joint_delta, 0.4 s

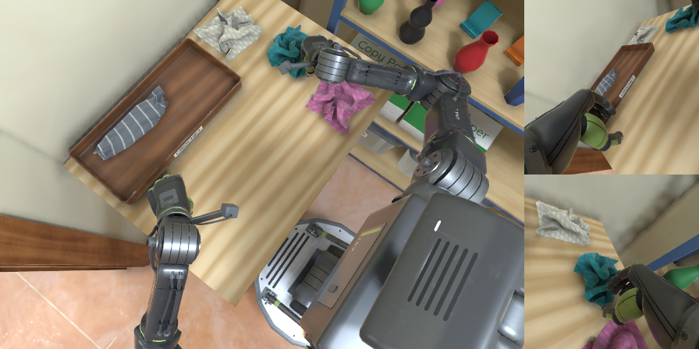R joints 17 59 -15 120 24 -99 74, 439 -418 55, 5 -5 -100, 66 -74 7, 29, tips 15 25 124, 21 69 125, 4 69 125, -13 70 122, -28 72 109. L joints 52 31 -43 123 46 -94 33, 452 75 141, 6 -3 -100, -86 50 -6, 35, tips 15 -22 125, 21 -72 126, 4 -72 125, -12 -72 122, -27 -74 109. Torso joints 381. Base. Camera 227 96 933, 14 -21 -97, -81 -59 1

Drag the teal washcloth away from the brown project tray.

R495499499499496505502499t500499500i500500500m500500500r500500500l500501500 L500500500500500500500499t500501500i500500500m500500500r500500500l500500500
